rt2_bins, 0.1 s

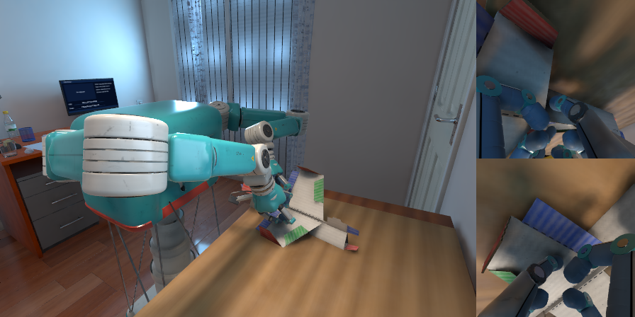R 422 11 839, 18 40 -90, 36 82 44, 4, tips 0 2 123, 19 0 91, 0 19 91, -20 0 91. L 381 95 839, 39 -25 -89, 32 94 -13, 7, tips 0 0 123, 17 0 88, 0 -20 91, -19 0 91. Base. Camera 615 -522 1220, -48 81 -34, 87 50 -3

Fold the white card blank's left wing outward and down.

0 128 127 128 128 128 128 192 128 127 128 128 128 128 128 128 128 128 128 128 128 127 128 128 128 128 242 128 128 128 128 128 128 128 128 128 128 128 128 128 128 128
